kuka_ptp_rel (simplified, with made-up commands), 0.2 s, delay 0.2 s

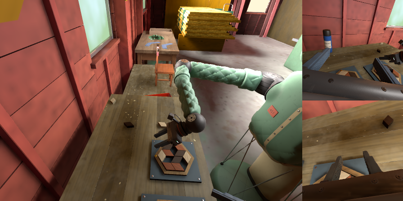R joints 94 21 -95 111 -141 88 95, 800 91 74, 79 -2 -61, -3 -100 0, 52. L joints 4 69 16 126 -99 34 -5, 699 443 239, 85 -51 -11, -52 -84 -12, 110. Torso joints 516. Base. Camera 857 552 657, -4 -81 -59, -100 3 3

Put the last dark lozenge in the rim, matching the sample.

R: PTP_REL {A1 0.03, A2 3.11, A3 -0.50, A4 -1.67, A5 -0.24, A6 -5.11, A7 -3.64}
L: PTP_REL {A1 0.17, A2 0.11, A3 -0.07, A4 -0.05, A5 0.08, A6 0.03, A7 0.07}
SET_torso({t1 -1.5})
